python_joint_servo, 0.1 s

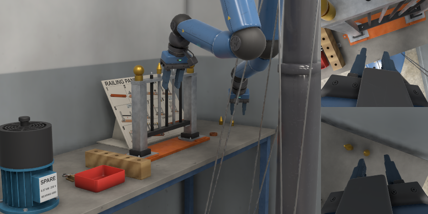R joints 43 -1 74 -12 -44 24, 373 -530 78, 25 -43 -87, -87 -50 0, 44. L joints -21 -31 137 3 -84 -8, 307 117 279, 33 -18 -93, -48 -88 0, 38. Torso joints 822. Base. Camera -657 1490 483, 58 -79 -17, -81 -59 -1
right.servo_j([0.744, -0.020, 1.287, -0.214, -0.777, 0.417])
right.gripper.move(0.044)
left.servo_j([-0.364, -0.537, 2.383, 0.052, -1.461, -0.136])
left.gripper.move(0.038)
torso.move(0.822)
base.move(0.000, 0.000, 0.000)

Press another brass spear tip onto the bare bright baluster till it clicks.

right.servo_j([0.748, -0.024, 1.294, -0.209, -0.776, 0.411])
left.servo_j([-0.369, -0.544, 2.388, 0.049, -1.457, -0.131])
base.move(0.019, 0.000, 0.002)
